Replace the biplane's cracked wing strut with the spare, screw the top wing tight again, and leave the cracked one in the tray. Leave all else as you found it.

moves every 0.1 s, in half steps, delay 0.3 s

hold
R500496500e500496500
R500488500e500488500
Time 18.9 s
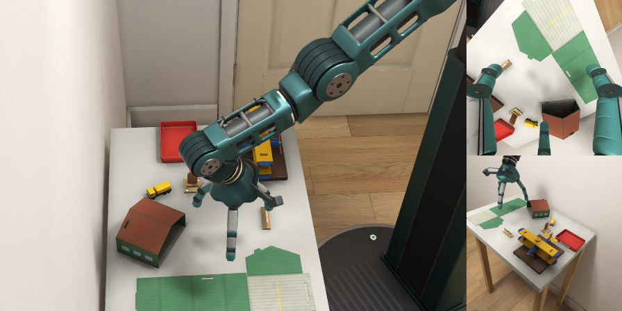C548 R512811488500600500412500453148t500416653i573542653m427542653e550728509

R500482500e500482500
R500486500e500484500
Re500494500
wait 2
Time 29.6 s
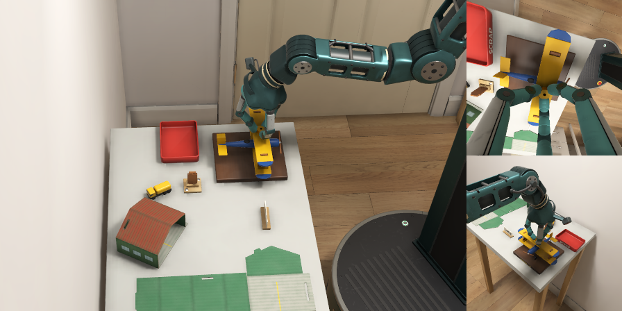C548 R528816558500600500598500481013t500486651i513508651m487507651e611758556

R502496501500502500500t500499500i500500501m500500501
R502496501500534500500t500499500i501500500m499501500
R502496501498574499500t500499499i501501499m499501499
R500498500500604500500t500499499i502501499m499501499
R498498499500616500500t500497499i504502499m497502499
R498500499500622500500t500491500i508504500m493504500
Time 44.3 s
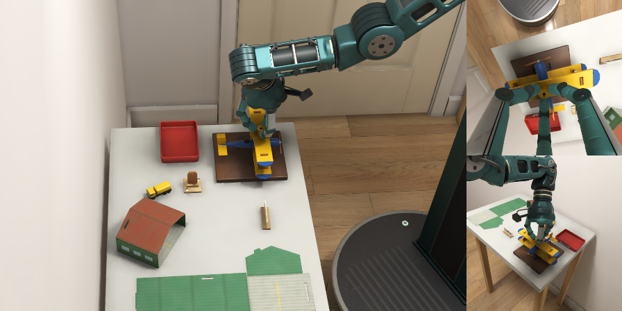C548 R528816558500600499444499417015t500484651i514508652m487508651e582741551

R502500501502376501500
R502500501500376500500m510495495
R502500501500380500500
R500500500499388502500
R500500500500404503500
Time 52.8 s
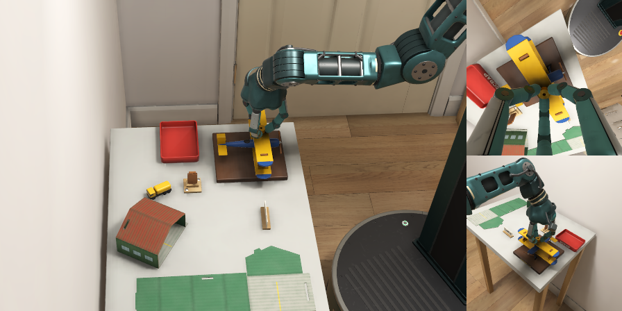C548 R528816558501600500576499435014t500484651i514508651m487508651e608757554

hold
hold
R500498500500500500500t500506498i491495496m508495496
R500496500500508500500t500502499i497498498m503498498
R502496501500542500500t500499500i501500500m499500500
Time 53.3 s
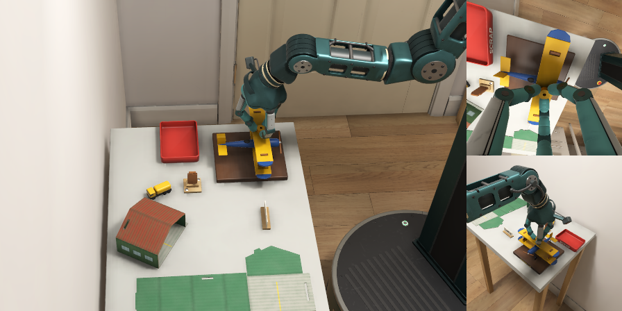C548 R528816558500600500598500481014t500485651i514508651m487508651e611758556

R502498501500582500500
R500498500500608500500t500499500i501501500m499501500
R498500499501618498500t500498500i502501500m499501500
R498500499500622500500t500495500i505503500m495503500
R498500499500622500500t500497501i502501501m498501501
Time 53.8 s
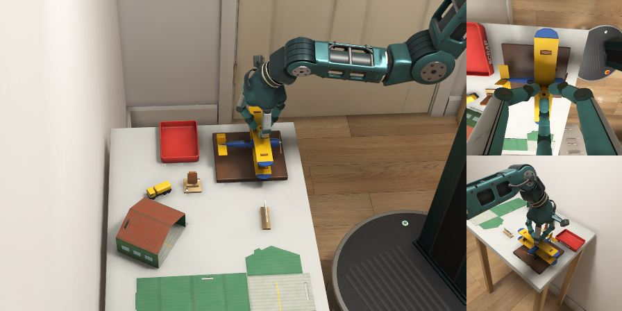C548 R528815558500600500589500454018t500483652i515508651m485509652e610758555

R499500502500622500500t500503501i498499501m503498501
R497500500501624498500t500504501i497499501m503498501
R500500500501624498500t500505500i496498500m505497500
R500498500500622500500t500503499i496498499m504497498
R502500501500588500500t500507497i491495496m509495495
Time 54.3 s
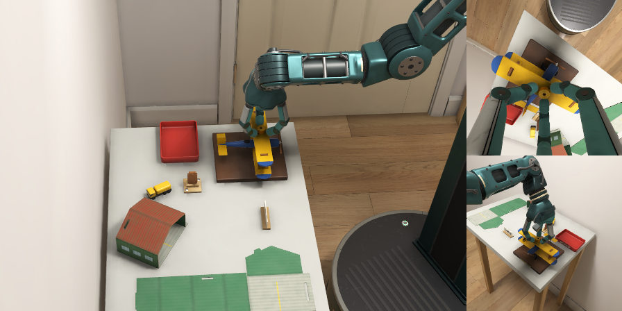C548 R528816558499600499502499400024t500479652i517510652m482510653e594750550

Rt500511495i487493493m513492492
R500500500498474499500t500510495i488493493m512493493
R500500500498420499500t500506497i492495496m508495496
R500500500500386500500t500506497i492495496
R500500500502378501500t500507496i491495495m509495495
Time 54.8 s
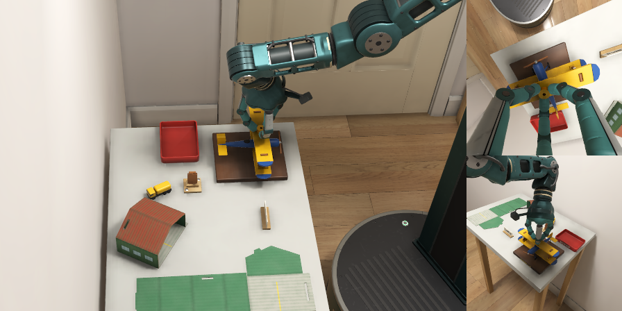C548 R528816558500600500428500431015t500484652i514508652m487508652e578738551

R500500500502376501500t500509496i489494494m510494494
R502500501500376500500t500510495i488493493m512493493
R502500501500376500500m512493494
R502500501499378502500
R502500501499382502500
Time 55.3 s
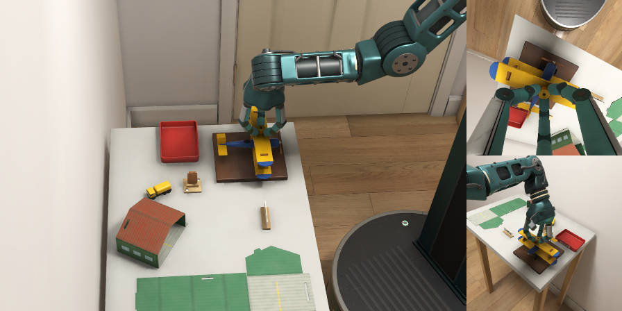C548 R528816558500600500510500401014t500484652i514508652m487508652e594750550

R502500501500388500500
R500500500502412501500t500505498i493496497m507496497
R499498502500452503500t500501500i499500500m501500500
R500496500499504502500t500499500i501500500m499500500
R502498501498558499500t500498500i501501500m499501500
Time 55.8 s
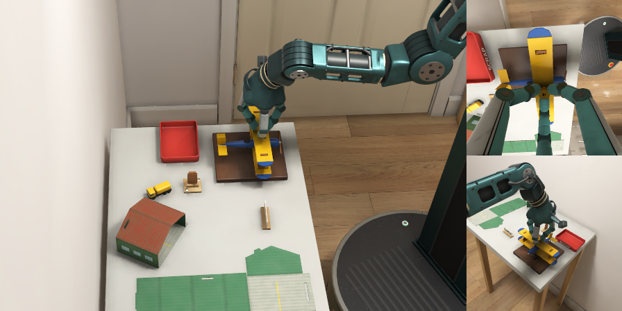C548 R528816558501600500592499461014t500484652i513508652m487508652e610758555

R500500500498594499500t500498499i502501499m499501499
R498500499500612500500t500498499i502501499m498501499
R498500499501620498500t500492500i507504500m492504499
R498500499501624498500i507504501m492504500
R498500499500624500500t500503501i498499501m503498501
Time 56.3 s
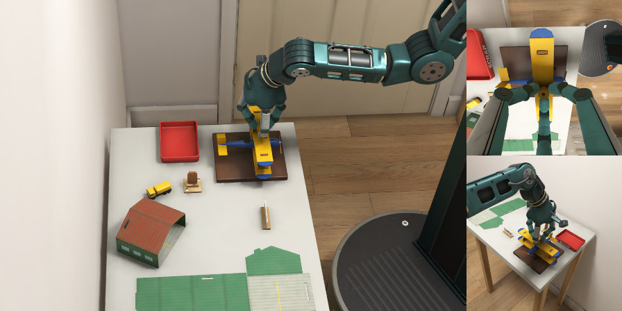C548 R528815558500600499585499447019t500482652i515509652m484509653e609758554

R498500499500622500500i497498501m505497501
R499500502501622498500t500507500
R499500502501624498500t500505500i495497500m505497500
R500498500501612498500t500503499i496498498m504498498
R502498501500570500500t500506497i492495496m508495496
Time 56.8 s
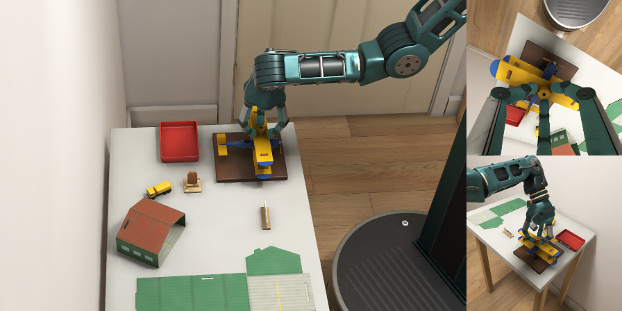C548 R528816558499600499493499400025t500480653i518510653m482510653e592749550

R502500501500516500500t500509495i489493493m512493493
R500502500500450500500t500510495i488493493m512493493
R500502500500402500500t500507497i490494495m509495495
R501500498500380500500t500505498i493496497m507496497
R501500498500376500500t500507497i492495496m508495496
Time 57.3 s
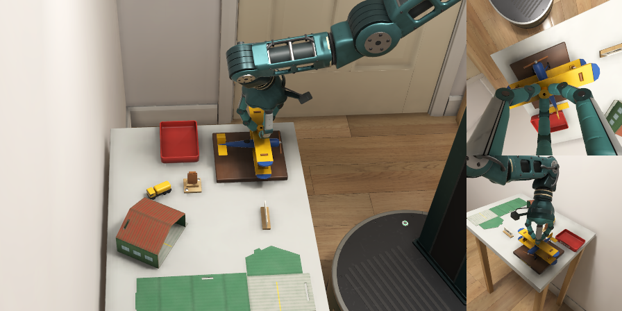C548 R528816558500600500431500427015t500484651i514508651m487507651e580739551

R502500501500376500500t500508496i490494495m510494495
R502500501500376500500t500509495i489493494m511493493
R502500501500376503500t500509496m511493494
R502500501500378503500
R502500501499384502500
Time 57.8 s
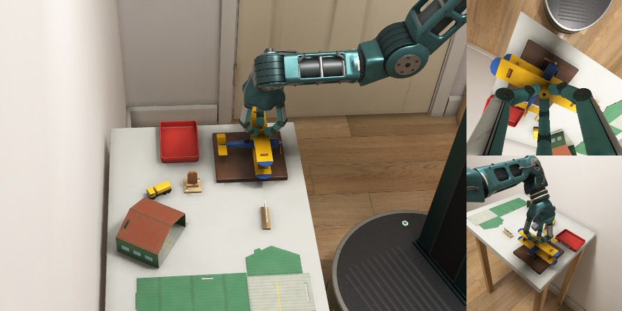C548 R528816558501600499519499402015t500484652i514508651m487508652e596751551

R502500501499392502500
R499500502499426502500
R499500502500468503500
hold
hold
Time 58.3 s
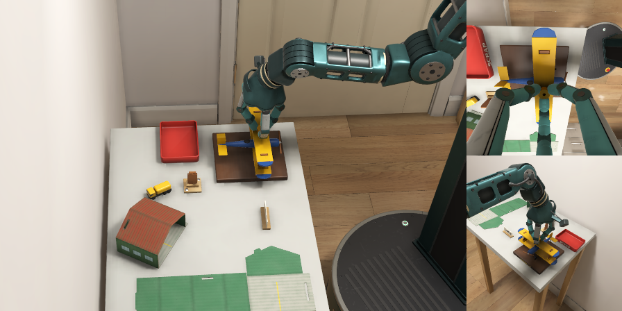C548 R528816558501600500595499468014t500484652i513508651m487508652e610758555

Rt500505498i494496497m507496497
R500498500498508499500t500501500i499499500m501499500
R500498500498542499500t500499500i501500500m499500500
R500498500498582499500t500499500i501501500m499501500
R500498500500608500500t500498499i502501499m499501499
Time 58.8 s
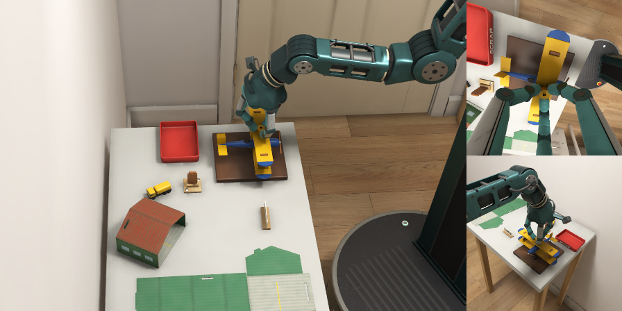C548 R528816558500600501598500481015t500484652i514508651m487508652e612758556

R500500500500618500500t500498499m498501499
R498500499502622501500t500492499i507504500m493504499
R498500499502622501500t500497501i502501502m498501501
R497498500500624500500t500502501i498499501m502499501
R497500500498624499500t500507501i497498501m503498501
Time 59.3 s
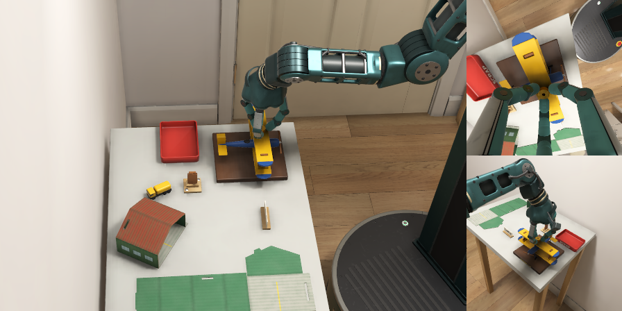C548 R528815558501600499563499422020t500481652i516509651m484509652e605756553

R497500500498624499500t500505500i495497500m505497500
R500500500501620498500t500501500i499499500m501499500
R502498501501588498500t500503498i494497497m506497497
Rt500508497i490494495m510494495
R500502500500474500500t500510495i487493493m513493493
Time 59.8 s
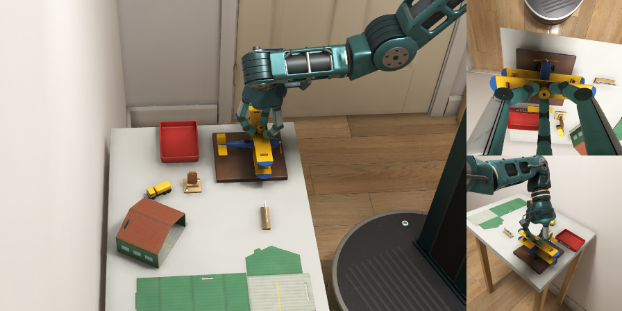C548 R528816558499600499459499409020t500482653i516509653m484509653e585744550

R500502500500418500500t500507497i490494495m509495495
R500502500500386500500t500506497i491495495m508496496
R500502500500378500500t500507497i490494494m509495495
R500502500500376500500t500508496i488493493m510494494
R500500500500376500500t500509496m511494494
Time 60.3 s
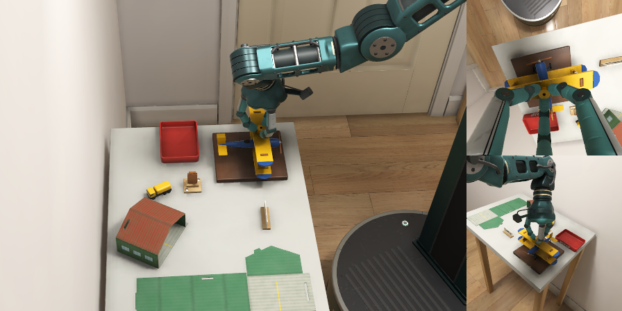C548 R528816558500600500447500415014t500484651i514508652m487508651e582741550

R503500500500376500500
R502500501500378503500
R502500501500382503500
R502500501499388502500
R499498502500412500500
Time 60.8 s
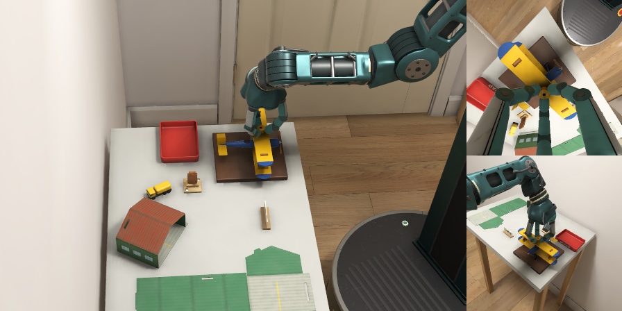C548 R528816558501600500561499421014t500484651i513508651m487508651e605756553

R499496502502452501500
R500494500
R500492500t500507497i490494495m509495495
R502492501t500505498i492495496m507496497
hold
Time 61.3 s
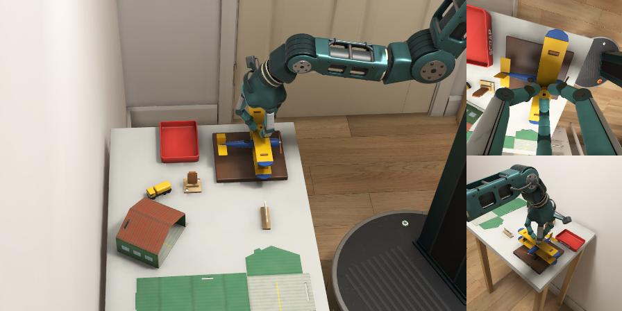C548 R528815558501600500598500481014t500484651i513508651m487508651e611758556

hold
Rt500506497m508496496
hold
hold
hold
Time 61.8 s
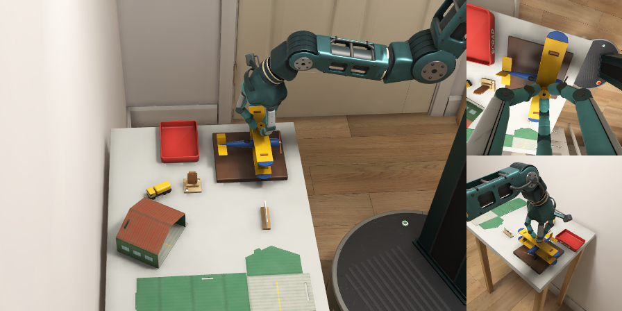C548 R528814558500600500598500481015t500484652i514508652m486508652e611758556

hold
R505488491
R512480476
R526484449
R540494425
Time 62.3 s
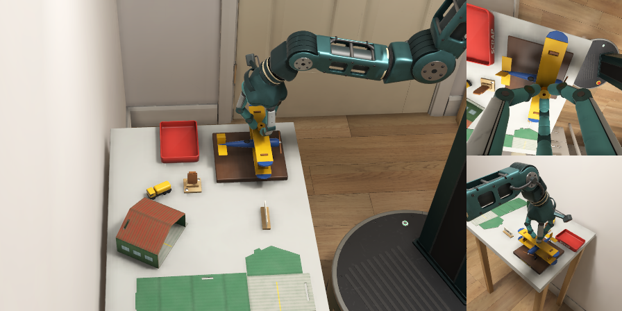C548 R528814558500600500598500481015t500484652i514508652m486508652e611758556

R547498410
R550502407
R547508410
R545520416
R536550434
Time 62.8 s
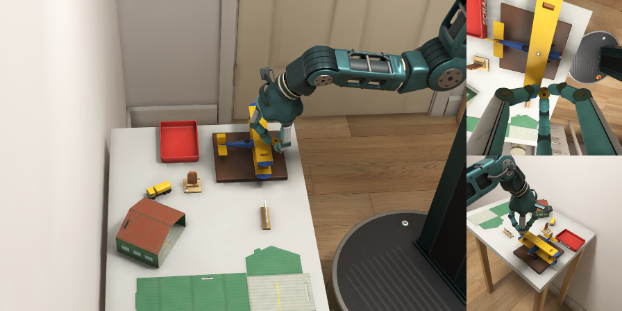C548 R537811542500600501598500481015t500484652i514508652m486508652e617760553

R525578453
R512594476
R502594491t500507497i490494495m510495495
R500578500t500508496i489494494m511494494
R500552503t500507497i491495495m509495495
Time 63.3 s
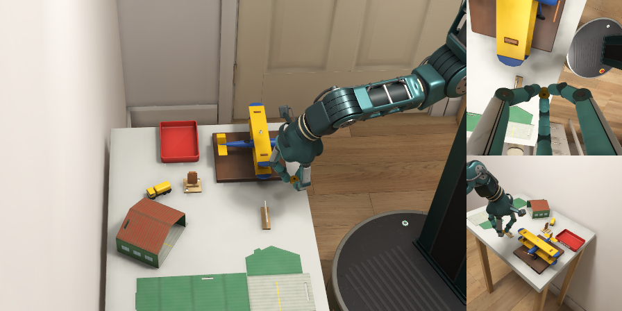C548 R546826524500600501598500481015t500484651i514508652m486508652e623761549

R499526502t500502499i497498499m503498499
R500508500499500502500t500499500i501500500m499500500
Rt500498500i501501500m499501500
R500500500t500498500i502501500m498501500
Rt500498500i502501500m498501500
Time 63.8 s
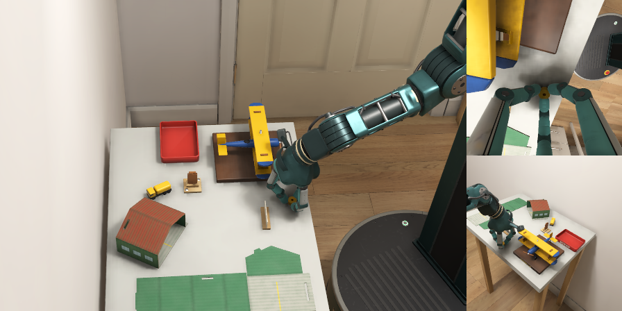C548 R546838524500600500598500481016t500483652i514508652m486508652e620760548

Rt500495500i505503500m495503500
Rt500494500i506504500m494504500
Rt500494501i505503501m495503501
Rt500497501
hold
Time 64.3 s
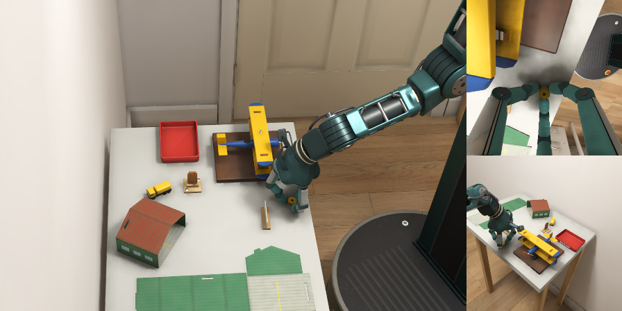C548 R546838524500600500598500481024t500479652i518510652m483510652e620761548

hold
R500480500
R500456500
R500426500t500501500
R500406503500504500500
R496404515500522500500
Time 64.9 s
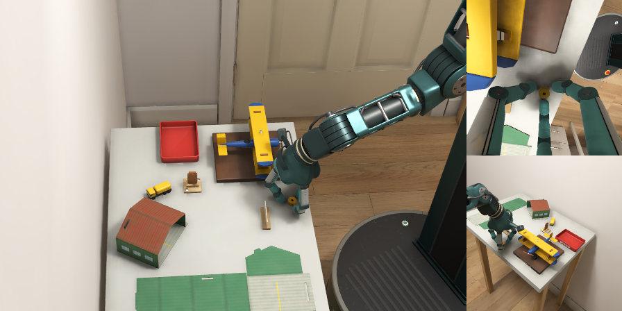C548 R546836524500600500598500481032t500475652i521512652m479512652e621761548

R488418531501544498500t500497500i502501500m497501500
R477452548500572497500t500491500i507504500m493504500
R469482560500592497500t500486500i512507500m488507500
R467500566501602498500t500487500i512507500m488507500
R467500569503604500500
